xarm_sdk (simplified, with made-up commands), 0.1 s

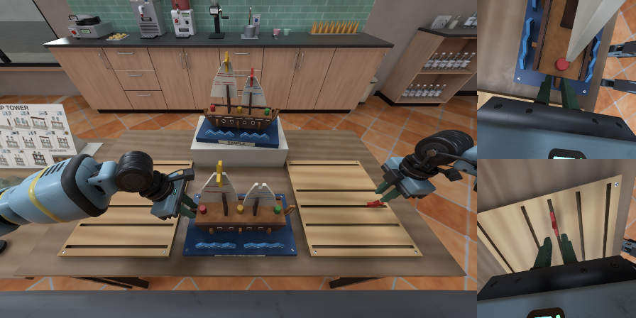R 452 -465 82, 0 1 -100, -100 0 0, 20. L 403 141 75, 0 -41 -91, -100 0 0, 20. Base. Head 0 47. Camera 178 0 546, 68 0 -73, 0 -100 0
right.set_servo_cartesian([451.7, -465.4, 82.1, 180.0, 0.7, -90.1])
right.set_gripper_position(151)
left.set_servo_cartesian([402.8, 141.1, 74.5, 179.7, -24.3, -89.9])
left.set_gripper_position(156)
base.move(0.0, 0.0, 0.0)
head.move(-0.1, 47.0)

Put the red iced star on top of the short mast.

right.set_servo_cartesian([453.4, -478.8, 69.3, 180.1, 0.5, -90.1])
left.set_servo_cartesian([402.4, 139.2, 74.7, 179.7, -24.6, -90.0])
base.move(-0.1, 0.2, 0.0)
